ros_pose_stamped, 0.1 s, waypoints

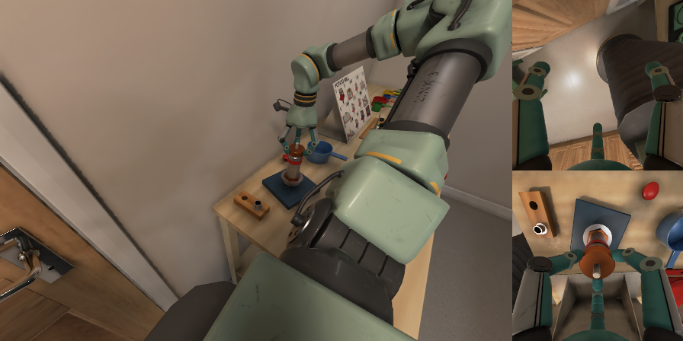R 229 -594 188, 0 0 -100, -64 -77 0, 48, tips 0 -33 146, 27 16 146, -28 16 146. L 282 136 222, 0 0 -100, 0 -100 0, 142, tips 0 82 147, 71 -41 147, -71 -41 147. Base. Head -59 41. Camera 67 -74 551, 39 -64 -66, -85 -52 0
right_pose: {position: {x: 0.2288, y: -0.5944, z: 0.1885}, orientation: {x: -0.941, y: 0.340, z: 0.003, w: 0.002}}
right_gripper: {position: 0.0485}
right_thumb: {thumb_x: 0.0000, thumb_y: -0.0326, thumb_z: 0.1463}
right_index: {index_x: 0.0275, index_y: 0.0158, index_z: 0.1464}
right_middle: {middle_x: -0.0280, middle_y: 0.0162, middle_z: 0.1462}
left_pose: {position: {x: 0.2825, y: 0.1361, z: 0.2216}, orientation: {x: -1.000, y: 0.000, z: 0.001, w: 0.001}}
left_gripper: {position: 0.1421}
left_thumb: {thumb_x: 0.0000, thumb_y: 0.0820, thumb_z: 0.1466}
left_index: {index_x: 0.0711, index_y: -0.0411, index_z: 0.1465}
left_middle: {middle_x: -0.0711, middle_y: -0.0410, middle_z: 0.1465}
base: {forward: 0.0000, left: 0.0000, turn_left: 0.000}
head: {pan: -1.022, tilt: 0.715}

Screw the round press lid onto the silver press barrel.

right_pose: {position: {x: 0.2288, y: -0.5944, z: 0.1825}, orientation: {x: -0.939, y: 0.343, z: -0.002, w: -0.003}}
right_gripper: {position: 0.0345}
right_thumb: {thumb_x: 0.0000, thumb_y: -0.0170, thumb_z: 0.1410}
right_index: {index_x: 0.0073, index_y: 0.0031, index_z: 0.1374}
right_middle: {middle_x: -0.0086, middle_y: 0.0049, middle_z: 0.1380}
left_pose: {position: {x: 0.2823, y: 0.1361, z: 0.2216}, orientation: {x: -1.000, y: 0.000, z: 0.001, w: 0.001}}
base: {forward: 0.0006, left: -0.0004, turn_left: 0.001}
head: {pan: -1.010, tilt: 0.716}
